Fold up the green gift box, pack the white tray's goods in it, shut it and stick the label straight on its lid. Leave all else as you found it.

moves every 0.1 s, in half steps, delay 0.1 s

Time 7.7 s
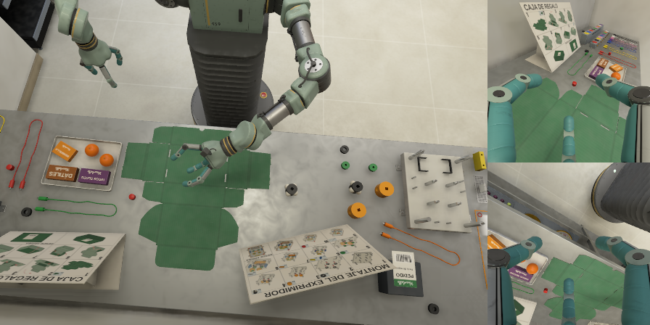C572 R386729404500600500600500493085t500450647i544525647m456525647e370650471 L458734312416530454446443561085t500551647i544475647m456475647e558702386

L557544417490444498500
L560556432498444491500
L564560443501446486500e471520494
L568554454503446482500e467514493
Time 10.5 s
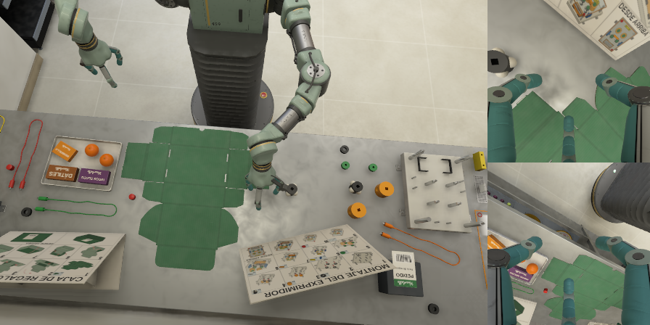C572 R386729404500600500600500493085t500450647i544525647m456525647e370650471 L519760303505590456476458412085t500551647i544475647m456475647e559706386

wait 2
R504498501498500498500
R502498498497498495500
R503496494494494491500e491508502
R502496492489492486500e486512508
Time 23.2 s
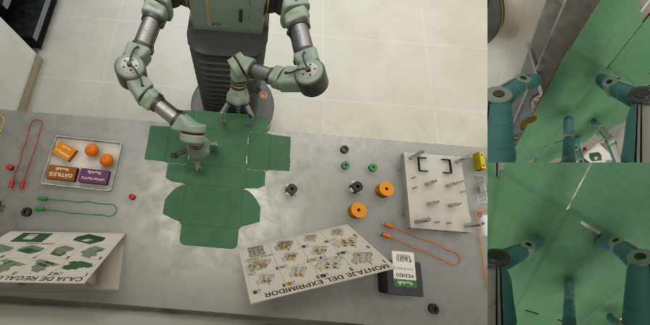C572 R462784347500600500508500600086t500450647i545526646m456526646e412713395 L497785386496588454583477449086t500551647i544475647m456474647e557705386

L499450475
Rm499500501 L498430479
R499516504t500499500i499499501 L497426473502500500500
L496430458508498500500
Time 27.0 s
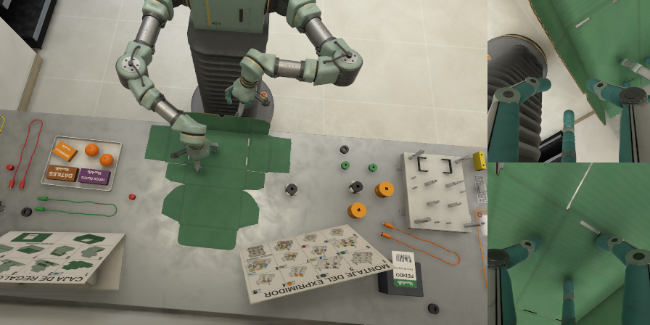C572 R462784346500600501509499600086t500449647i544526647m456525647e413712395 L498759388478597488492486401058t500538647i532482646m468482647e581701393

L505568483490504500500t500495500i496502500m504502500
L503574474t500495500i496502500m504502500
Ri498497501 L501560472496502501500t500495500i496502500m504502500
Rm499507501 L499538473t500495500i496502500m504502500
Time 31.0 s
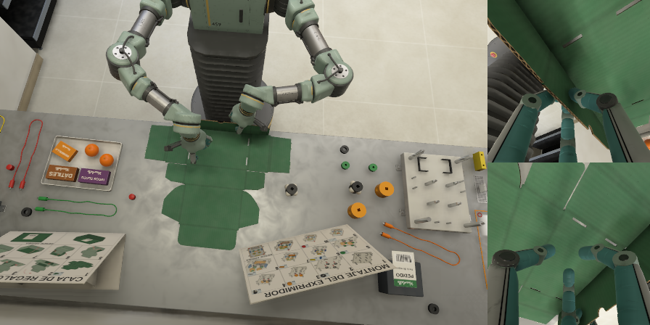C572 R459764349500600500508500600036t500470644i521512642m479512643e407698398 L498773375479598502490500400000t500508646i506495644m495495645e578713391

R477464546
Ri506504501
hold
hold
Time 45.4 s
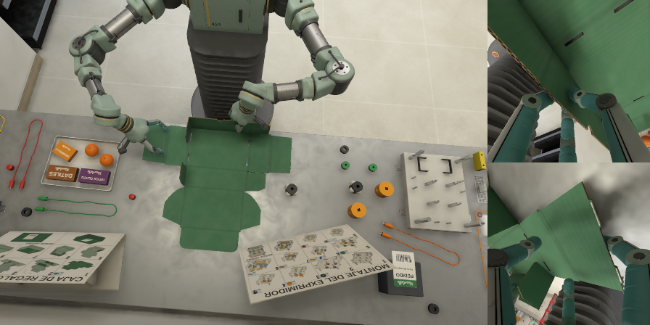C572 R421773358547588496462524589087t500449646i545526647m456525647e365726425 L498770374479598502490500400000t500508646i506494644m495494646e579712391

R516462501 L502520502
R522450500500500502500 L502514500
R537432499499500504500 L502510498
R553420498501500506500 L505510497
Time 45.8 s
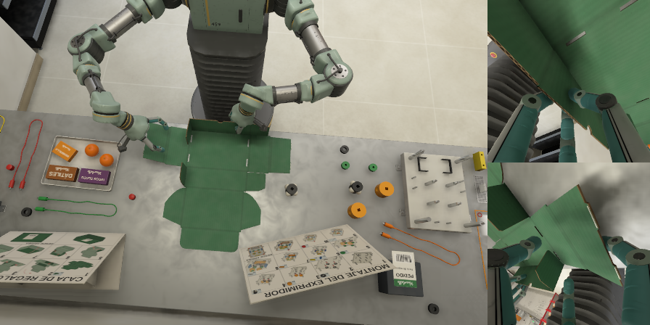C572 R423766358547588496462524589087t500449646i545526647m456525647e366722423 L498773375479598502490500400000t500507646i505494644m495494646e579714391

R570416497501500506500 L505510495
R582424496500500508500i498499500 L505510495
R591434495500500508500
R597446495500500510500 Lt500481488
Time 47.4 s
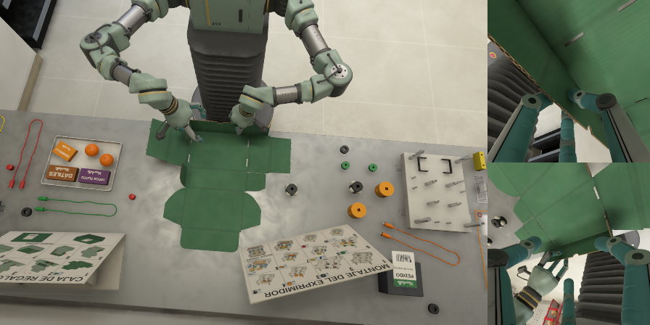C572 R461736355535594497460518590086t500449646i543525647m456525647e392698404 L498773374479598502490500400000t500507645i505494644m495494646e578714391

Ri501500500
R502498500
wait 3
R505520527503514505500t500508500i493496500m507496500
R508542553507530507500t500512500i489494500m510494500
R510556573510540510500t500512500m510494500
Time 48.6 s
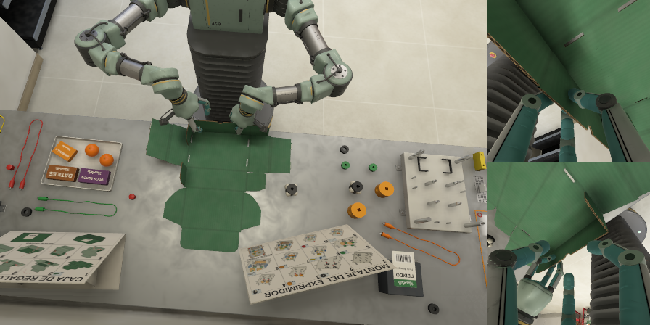C572 R463749371526596495489508599061t500461646i533519646m467519646e386699407 L498773374479598502490500400000t500507645i505494644m495494646e578714391

R508558554509532508500t500504500i497498500m503498500
R506558532505520505500t500505500i496498500m504498500
R502560511504510503500i496498500m504498500e504528493
R501562494t500504500i496498500m504498500
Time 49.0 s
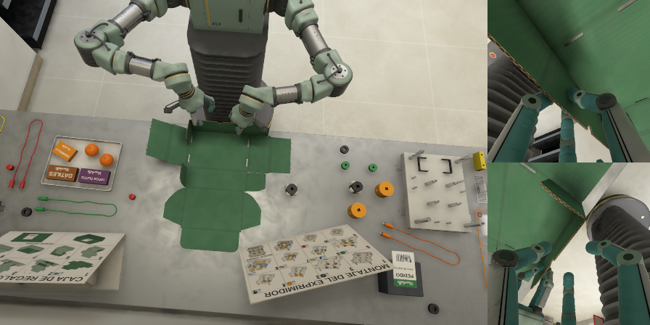C572 R464761380521598495507504600053t500465646i530517646m470517646e386702407 L498773374479598502490500400000t500507645i505494644m495494646e578714391

R500560488t500504500i496498500m504498500
R501550486t500504500i496498500m504498500
R501536486t500504500i496498500m504498500
R500518490t500504500i496498500m504498500
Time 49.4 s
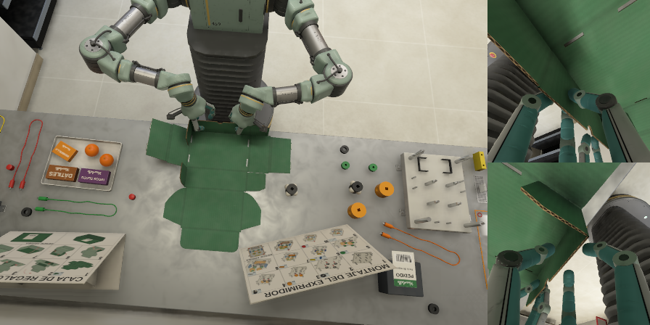C572 R464771378521598496507503600043t500470646i525515646m474515646e387708406 L498773374479598502490500400000t500507645i505494644m495494646e578714391

Rt500504500i496498500m504498500
Rt500504500i496498500m504498500
Rt500504500i496498500m504498500
Rt500504500i496498500m504498500
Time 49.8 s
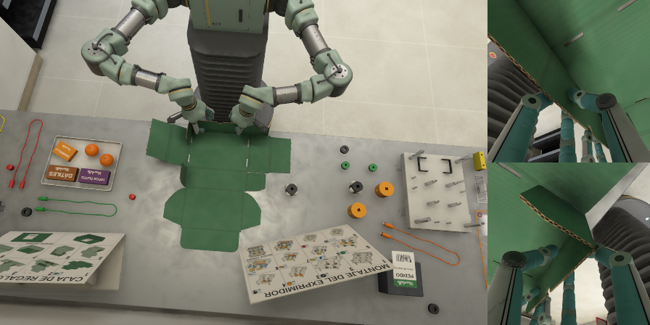C572 R463773377521598496507503600033t500475646i521512646m479513646e387709406 L498773374479598502490500400000t500507645i505494644m495494646e578714391

Rt500504500i496498500m504497500
Rt500504500i496497500m504497500
Rt500504500i496497500m504497500
Rt500504500i496497500m504498500
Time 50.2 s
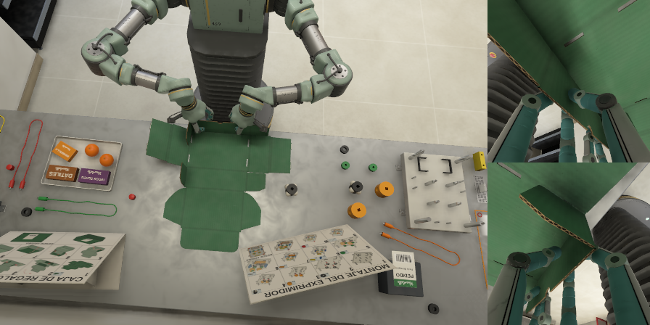C572 R463773377521598496507503600023t500480646i516510646m483510647e387709406 L498773374479598502490500400000t500507645i505494644m495494646e578714391

Rt500504500i496498500m504498500
Rt500504500i496498500m504498500
Rt500504500i496498500m504497500
Rt500504500i496497500m505497500
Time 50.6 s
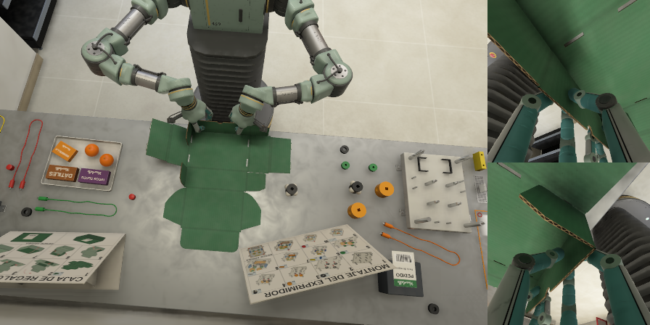C572 R463773377521598496507503600013t500485646i512507647m487508647e387709406 L498773374479598502490500400000t500507645i505494644m495494646e578714391

Rt500504501i500499500m505497500
Rt500504500m506496499
Rt500505500m506496499
Rt500504498i494496497m506496496
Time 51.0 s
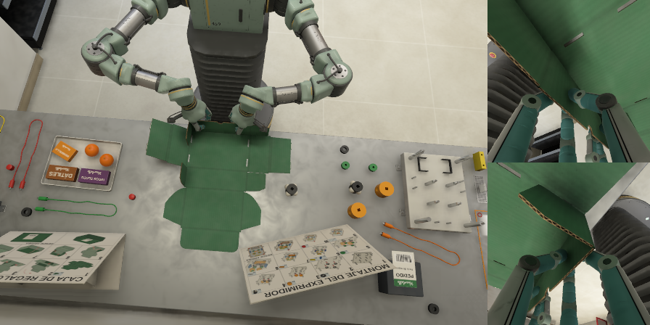C572 R464773377521598496507503600007t500490647i511507647m491506648e387709406 L498773374479598502490500400000t500507645i505494644m495494646e578714391

R502500500t500511493i484490490m515490489 L504510501
R502502500502502500500t500518488i476486483m523485481 L504502501
R504504501502504500500t500521487i477485482m523483481 L504496503t500482488i480515484m522516481
R504506503504504499500t500520488 L504494503t500495495i493507493m509508491
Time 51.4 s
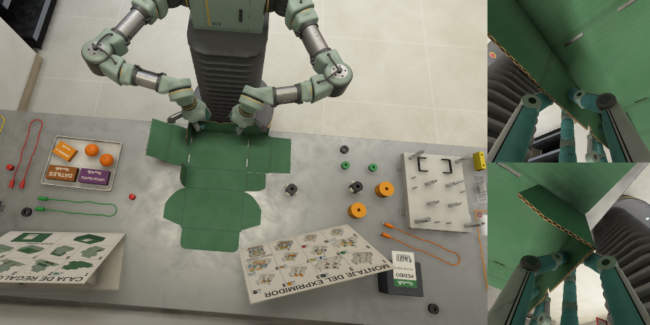C572 R464773376521598496508502600000t500492646i507505645m495505645e387709405 L498773374479598502490500400000t500507646i505494644m495494646e578714391

R504510503504504499500i479486484 Lt500518501i518492502m483493501
Rt500519488i480486484m521484482 Lt500536502i532484503m466482502
Rm521483482 L500490500t500535502i537480503m466482503
L500472500t500526500m473485500
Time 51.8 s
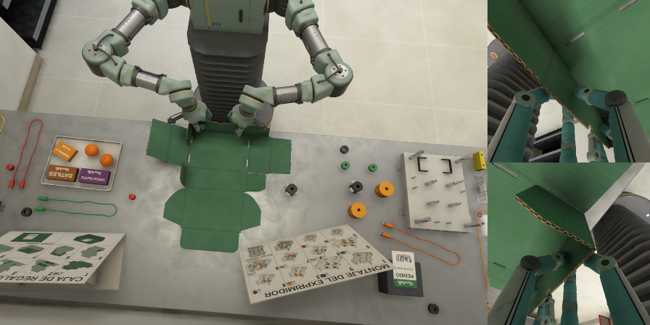C572 R464773376521598497510501599000t500492645i506505645m495506645e387709405 L498773374479598502490500400045t500533648i526485647m475485647e578713391

L500450500t500512499m487493499
L500430502
L500428502
L500448502
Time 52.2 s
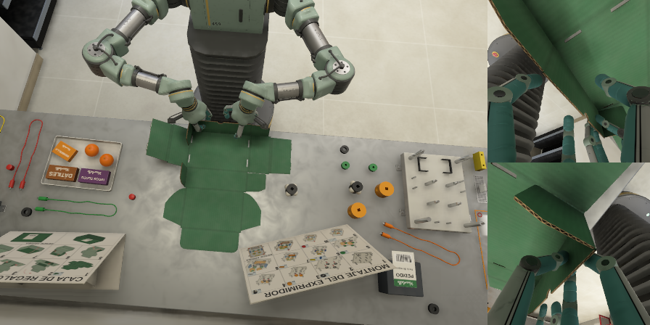C572 R464773376521598497510501599000t500492645i506505645m495506645e387709405 L498764374479598502490500400085t500551647i544475647m456475647e578706392

Ri480485484m520482482
hold
hold
hold
hold
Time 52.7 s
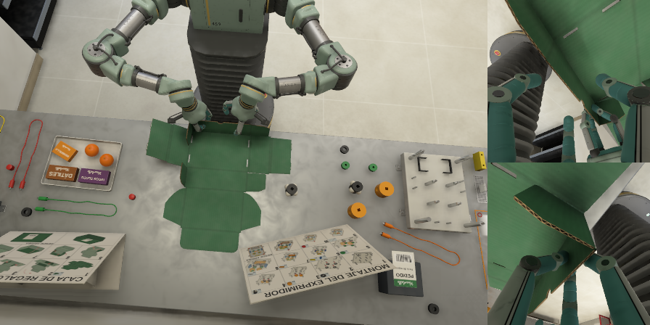C572 R464773376521598497510501599000t500492645i506505645m495505645e387709405 L498759374479598502490500400086t500551647i544474647m456475647e578704392

Ri481484484m519481482 L502498500
L504500501
hold
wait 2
L540498524500500492500t500496500i496502500m503502500
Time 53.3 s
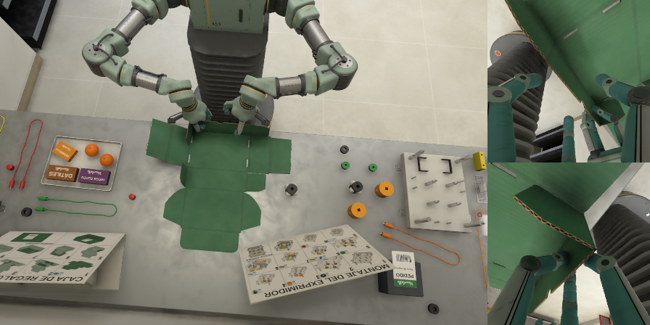C572 R464773376521598497510501599000t500492645i506505645m495505645e387709405 L499759374479598502490500400086t500551647i544474647m456475647e578704392

L581496546499498484500t500495500m504503500
Ri482484485m518480483 L608496562498498479500t500495500i496503500
L612498565498498477500t500495500i496503500m504502500
L604508561498498477500t500497499i496502499m504502499
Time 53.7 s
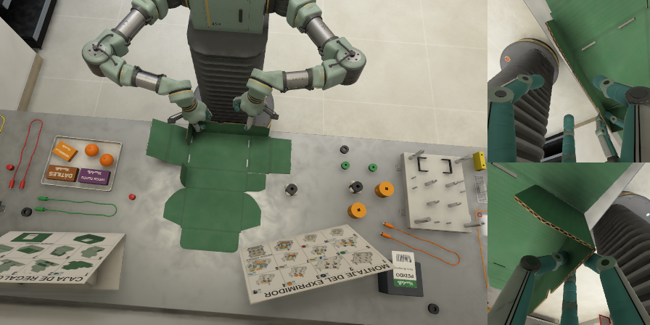C572 R464773376521598497510501599000t500492645i506505645m495505645e387709405 L513759382489599501491500400077t500546647i540477647m460477647e590699398

L592522553500498480500t500491498i488507498m512507498
L559556532501498486500t500498500i498501500m502501500
Rt500520487 L527580505t500492499i492505499m508505499
L502568470t500503501i504498501m496498501
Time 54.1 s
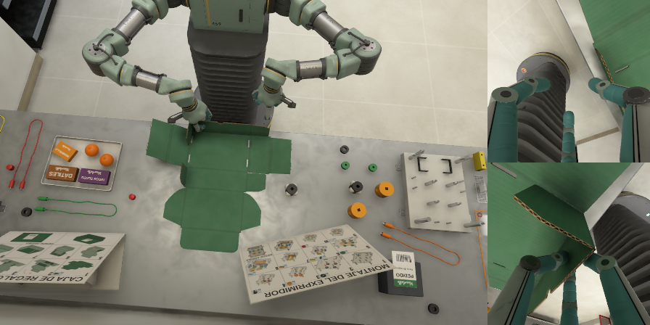C572 R464773377521598497510501599000t500492645i507505645m495505645e387710405 L528766390499600500492500400062t500540646i533481646m467481646e597703403

L487534440
L474504426
L460492425498500502500
Rm517480484 L444490434498502510500
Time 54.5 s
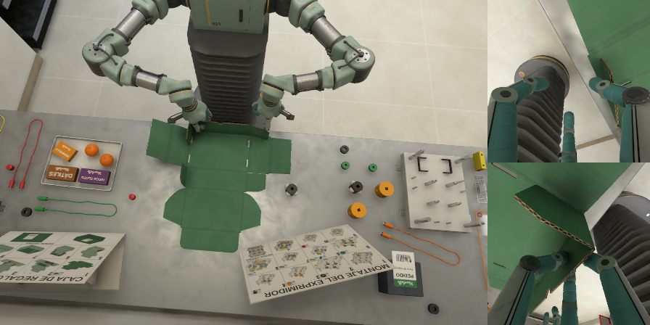C572 R464773376521598497510501599000t500492645i506504645m495505645e387709405 L525772379500600500493500400067t500541646i536479646m464479647e591706398

L431492448501502516500t500499500i499500500m501500500
L421496468502500523500t500496499i494503499m506503499
Ri483485486m517480484 L419496488501500525500t500492499i489506498m511506498
L437498500500500520500t500486497i482510495m518511495
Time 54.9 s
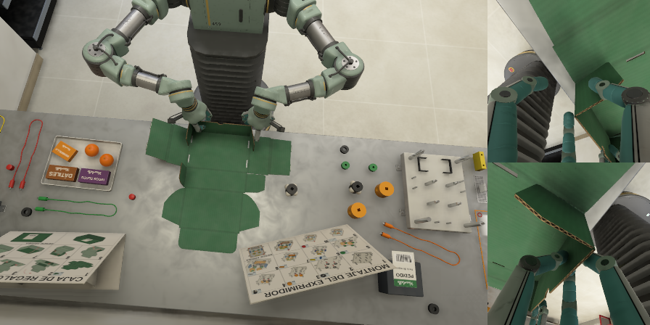C572 R464773376521598497510501599000t500492645i506504645m495504645e387709405 L512771370490599501492500400060t500538646i533481646m467481646e584710394

L460498506499500514500t500487497i484509495m516509495
L476498506498500508500t500503501i504497502m495498502
L480498506500500508500t500504502i506497503m493498503
L484498507t500505503i508496504m489496504
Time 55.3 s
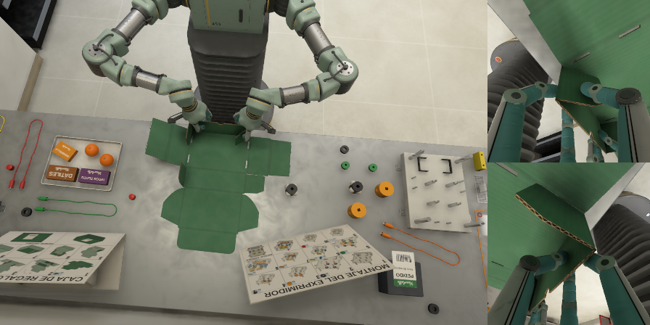C572 R464773376521598497510501599000t500492645i506504645m495504645e387709405 L505771371481598501492500400041t500531645i523486644m477486645e582712393

L486500508t500502501i503499501m497499501
Rt500521486i484484486m516480484 L488500508t500496499i494503499m506504499
L489500506t500489496i486508495m515509494
L491500506t500483494i479512491m522512490
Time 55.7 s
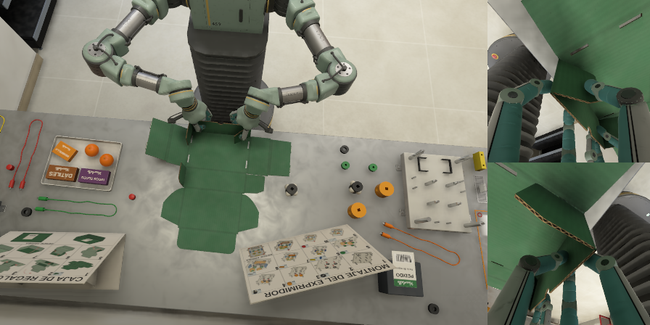C572 R464773376521598497510501599000t500492645i506504645m495504645e387709405 L502772372479598502492500400043t500532646i524486646m475486646e581713392

L491500506t500485494m517510491
L493500505t500489495i488507493m513508493
L495498503t500495498i496503498m504504498
Ri485484487m515480484 L495498503t500495500i498502501m502503501
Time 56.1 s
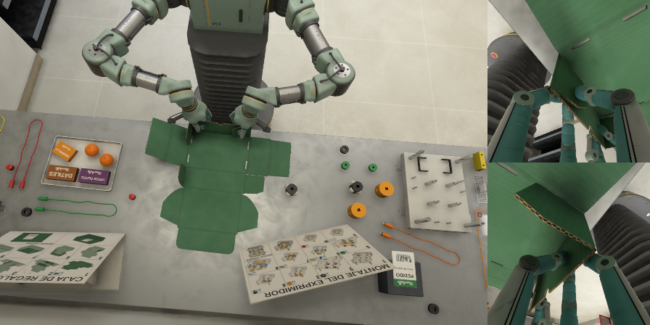C572 R464773376521598497510501599000t500491645i506504644m495504645e387709405 L500772373480598502492500400007t500517641i507495638m493495638e580713392

L495498505
Lt500494499i496503500m504504500
L493500507t500491497i493505497m506506497
L493502507t500490495i492506494m507506495
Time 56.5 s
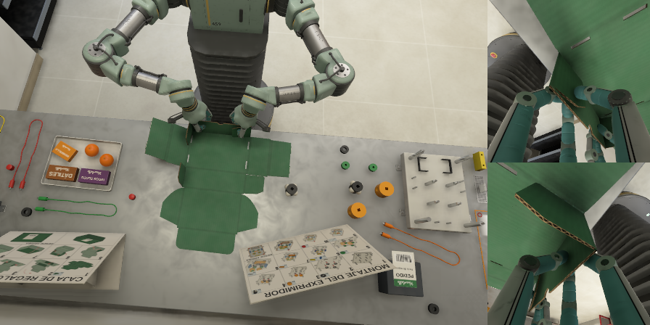C572 R464774376521598497510501599000t500491645i506504645m495504645e387709405 L500772373479598501492500400006t500517643i507496640m493495640e579713392

L491502506t500486495i489508494m510508495
Lt500488495i491506495m507507496
Rm514479485 Lt500491497i493505497m505505498
L491500504t500497498i498502498m501502498
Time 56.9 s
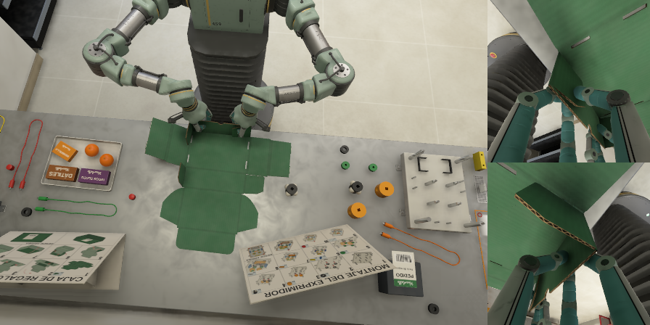C572 R464774377521598497510501599000t500491645i507504645m495504645e387709405 L500772373480598501493499400005t500516644i507496641m495495641e579713392

L492496500t500501499i500500499m499500499
L492492498t500502499i501499499m498499499
Rt500522486i486484488 L495482495t500503500i502499499m496499500
L506452491t500504500i503498499m496499500
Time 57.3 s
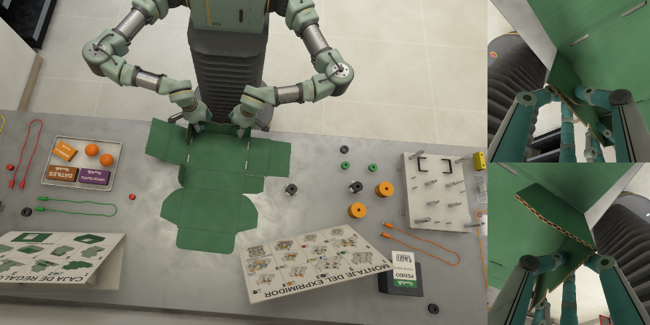C572 R464774376521598497510501599000t500491645i506504645m495504645e387709405 L499771373479598502492500400011t500520643i509494641m493493641e578712391

L516424489t500515502i517491503m481491504
L516432491t500527502i530484504m468485504
Rt500520489i478487483m523486481 Lt500530502i535481503m467483504
L502492500500500500500t500517501i521488502m479489502
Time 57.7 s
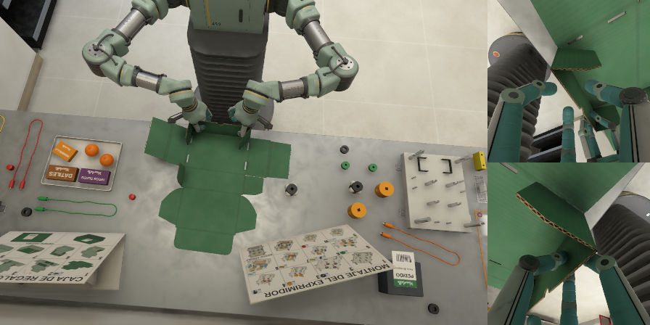C572 R464774377521598497510501599000t500491645i506504645m495504645e387710405 L501760371479598501492500400068t500546646i535480645m465480646e580705392

Lt500505501i509495501m491495501
hold
hold
hold
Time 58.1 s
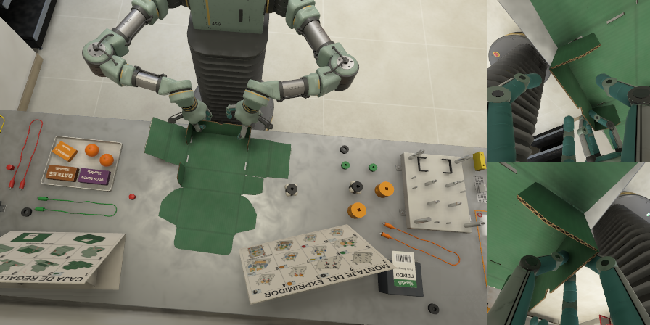C572 R464774376521598497510501599000t500492645i506505645m495505645e387710405 L501760371479598501492500400086t500551647i544474646m456475647e580705392

hold
hold
R501508506 L501498504 B501500500
R500508512 L500498510 B503500500
R500508518 L501498516 B507500500
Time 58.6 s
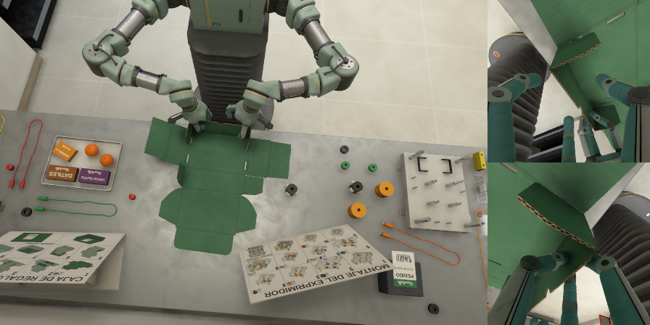C572 R464774377521598497510501599000t500492645i506505645m495505645e387710405 L501760371479598501492500400086t500551647i544474646m456475647e580705392

R502508523 L502498521 B510500500
R501506527 L501500525 B512500500
R502506531 L502500529 B513500500
R502508533 L502498531 B513500500
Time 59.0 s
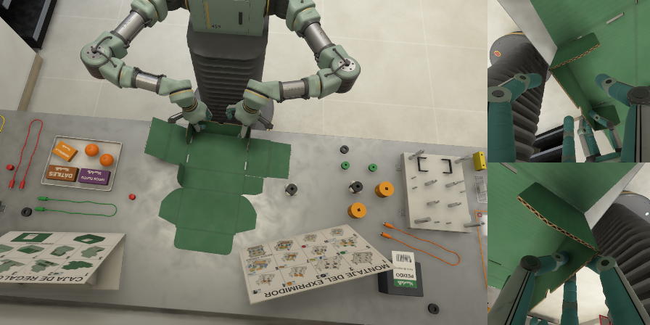C572 R464774376521598497510501599000t500493645i506506645m495506645e386709401 L501761370479598501492500400086t500551647i544474646m456475647e581705388

R502508531t500518489i479484483m522483481 L502496529 B512500500
R501508527i479485483m523484481 L501496527 B510500500
R500508520 L502498521 B507500500
hold
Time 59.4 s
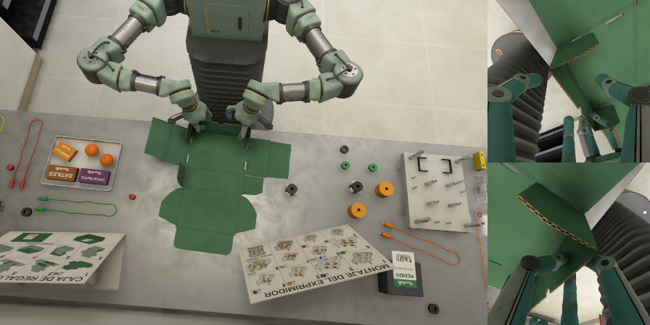C572 R464774376521598497510501599000t500493645i506506645m495506645e385708397 L501760370479598501492500400086t500551647i544474646m456475647e582704384

L501498506
hold
hold
R500506502
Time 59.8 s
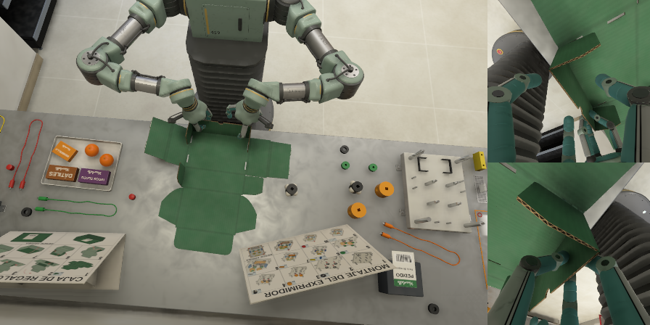C572 R464774377521598497510501599000t500493645i506506645m495506646e384709397 L501760371479598501492500400086t500551647i544474646m456475647e582704384

hold
hold
hold
R500502502 L498496502
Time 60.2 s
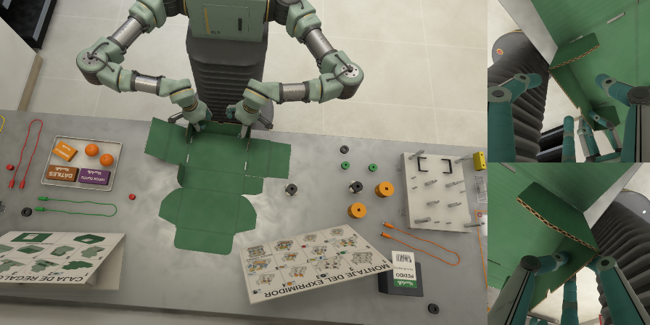C572 R464774377521598497510501599000t500493645i506506645m495506646e384708397 L501761371479598501492500400086t500551647i544474646m456475647e582704384

R500504502
hold
L500496502
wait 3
L520496459496512507500
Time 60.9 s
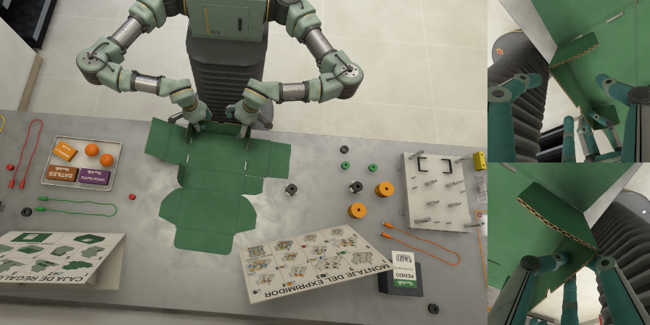C572 R464774377521598497510501599000t500493645i506506645m495506646e385708397 L501760371479598501492500400086t500551647i544474646m456475647e582704384

L541494416493526513500
R501498504 L557496387490534518500
R501490506 L555498384490536518500
R501480506 L551504384488536518500
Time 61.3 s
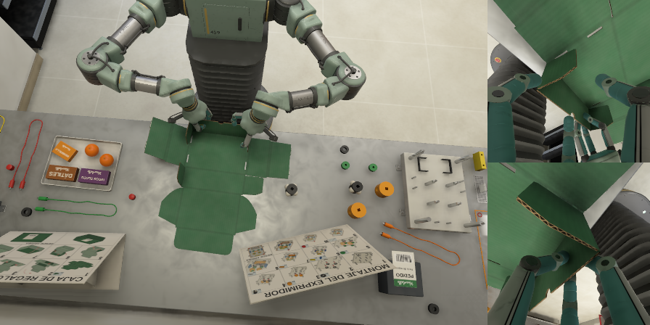C572 R464773377521598497510501599000t500492645i506506645m495506646e385708397 L508760356471596502477495403086t500551647i544474646m456475647e587712386

R499466506 L543510384488536518500
R498452502 L535522383488536520500
R499440496 L529532383488536520500
R500434492502500500500 L523542392488532518500
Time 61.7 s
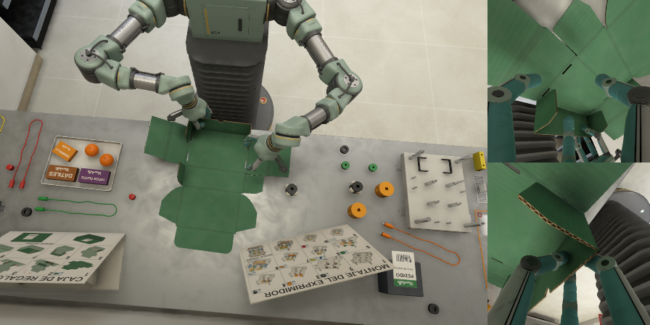C572 R464767377521598497510500599000t500492645i506506645m495506646e384703398 L515762334460592504457485411086t500551647i544475646m456475647e582721384

R500436490 L518548410489528514500
R499450494 L508558447492518509500
R498468498 L498562479
R500484502 L482548500
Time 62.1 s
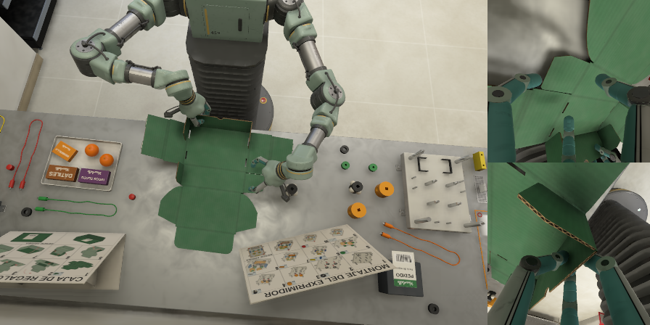C572 R464757375521598498510500599000t500492645i506505645m495505646e385696398 L518772319453588507445477420086t500551647i544475646m456475647e572728380

L470528506
L460510506
R500502502 L460502508e474498489
R498526508 L470494506
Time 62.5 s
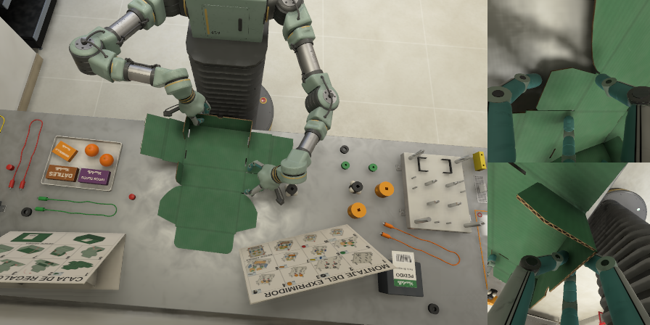C572 R464756375521598498510500599000t500492645i506505645m495505646e385696398 L513778319453588506445476420086t500551647i544475646m456475647e569730380

R500554512 L483488505
R500572518 L493488505
R503574517 L495488503
R502558513 L495488503i499500500
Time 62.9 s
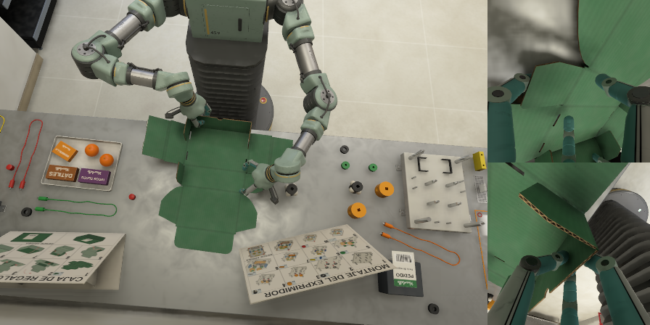C572 R464766377521598498510500599000t500492645i506505645m495505646e385704397 L509777319453588506445476420086t500551647i545474646m456475647e569729379

R500536508 L493484505
R499520504 L485476505501500496500i498500500
R500512502 L472466507500500492500
R498510500 L451460509498500487500
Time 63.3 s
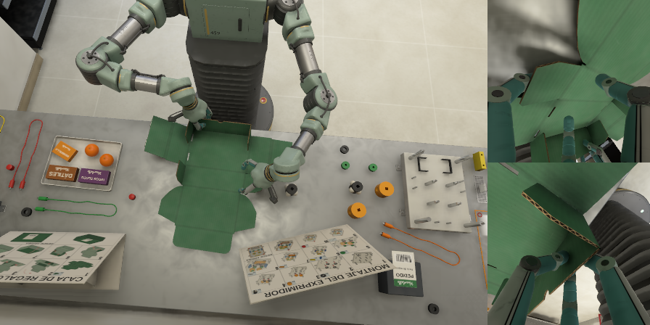C572 R465773378521598498510500599000t500492645i506506645m495505646e385708397 L508774320454589506445477420086t500551647i545474646m456475647e567726378

R496508497 L437460512497500485500
R497506495 L420468513497500483500i498501500
L416484512498500481500i497501500
R496506497 L416506512498500481500
